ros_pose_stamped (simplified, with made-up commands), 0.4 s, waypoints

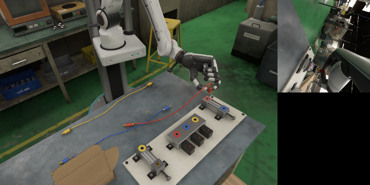R 718 270 930, 93 -19 -32, 19 98 0, 0, tips 25 52 155, 26 79 157, 9 64 88, -14 62 79, -32 60 71. Base. Camera 1202 -216 1476, -72 23 -65, 36 93 -6
pose: {position: {x: 0.7180, y: 0.2700, z: 0.9299}, orientation: {x: 0.079, y: 0.809, z: -0.058, w: 0.580}}
gripper: {position: 0.0000}
thumb: {thumb_x: 0.0248, thumb_y: 0.0521, thumb_z: 0.1546}
index: {index_x: 0.0264, index_y: 0.0787, index_z: 0.1570}
middle: {middle_x: 0.0092, middle_y: 0.0639, middle_z: 0.0884}
ring: {ring_x: -0.0145, ring_y: 0.0616, ring_z: 0.0785}
little: {little_x: -0.0318, little_y: 0.0598, little_z: 0.0714}
base: {forward: 0.0000, left: 0.0000, turn_left: 0.000}

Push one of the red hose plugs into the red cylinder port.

pose: {position: {x: 0.7155, y: 0.2689, z: 0.9259}, orientation: {x: 0.082, y: 0.810, z: -0.055, w: 0.578}}
thumb: {thumb_x: 0.0267, thumb_y: 0.0652, thumb_z: 0.1477}
index: {index_x: 0.0283, index_y: 0.0675, index_z: 0.1508}
middle: {middle_x: 0.0092, middle_y: 0.0648, middle_z: 0.0875}
ring: {ring_x: -0.0147, ring_y: 0.0618, ring_z: 0.0784}
little: {little_x: -0.0308, little_y: 0.0597, little_z: 0.0724}
base: {forward: 0.0000, left: 0.0004, turn_left: 0.000}
